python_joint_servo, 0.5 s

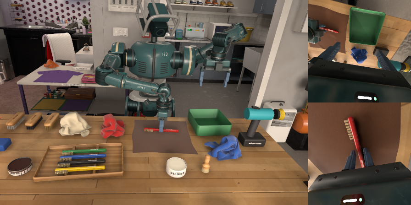R joints 87 7 -98 89 87 -82 -4, 419 45 21, 0 -1 -100, -100 6 0, 24. L joints -22 132 37 108 129 -86 38, 393 282 265, 0 0 -100, 0 100 0, 110. Torso joints 395. Base. Camera 1350 -55 604, -90 5 -43, 3 100 6
right.servo_j([1.521, 0.118, -1.705, 1.549, 1.522, -1.436, -0.073])
right.gripper.move(0.024)
left.servo_j([-0.383, 2.297, 0.645, 1.880, 2.245, -1.495, 0.655])
left.gripper.move(0.110)
torso.move(0.395)
base.move(0.000, 0.000, 0.000)

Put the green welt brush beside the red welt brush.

right.servo_j([1.589, 0.157, -1.636, 1.576, 1.586, -1.514, -0.094])
